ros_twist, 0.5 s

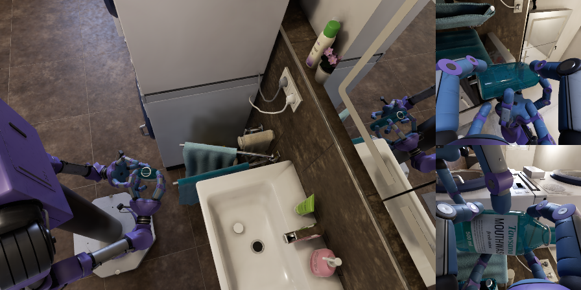R 354 -30 746, 56 82 13, 54 -47 69, 118, tips 0 -76 178, 63 -3 178, -4 62 178, -68 3 178. L 320 14 694, 66 -63 41, 17 65 74, 116, tips 0 67 179, 68 0 179, 0 -68 179, -68 -1 178. Camera 333 -483 1958, 28 31 -91, 84 -54 7

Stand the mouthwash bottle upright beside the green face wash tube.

right_twist: {linear: {x: 0.092, y: -0.011, z: 0.144}, angular: {x: -0.32, y: -0.15, z: 0.25}}
right_gripper: {position: 0.103}
right_thumb: {thumb_x: 0.000, thumb_y: 0.000, thumb_z: 0.000}
right_index: {index_x: 0.000, index_y: 0.002, index_z: 0.000}
right_middle: {middle_x: 0.004, middle_y: 0.001, middle_z: 0.002}
right_ring: {ring_x: -0.002, ring_y: -0.006, ring_z: 0.002}
left_twist: {linear: {x: 0.000, y: 0.000, z: 0.000}, angular: {x: 0.00, y: 0.00, z: 0.00}}
left_gripper: {position: 0.116}
left_thumb: {thumb_x: 0.000, thumb_y: 0.000, thumb_z: 0.000}
left_index: {index_x: 0.000, index_y: 0.000, index_z: 0.000}
left_middle: {middle_x: 0.000, middle_y: 0.000, middle_z: 0.000}
left_ring: {ring_x: 0.000, ring_y: 0.000, ring_z: 0.000}
